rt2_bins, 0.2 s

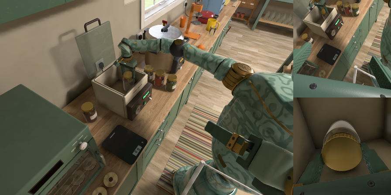R 473 -623 196, -1 -2 -100, 74 -67 0, 67. L 354 90 586, -4 -80 -60, -84 36 -41, 110. Camera 569 193 866, -18 -65 -74, -97 23 3

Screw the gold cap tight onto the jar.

0 130 132 127 127 126 47 122 128 128 128 128 128 128 0
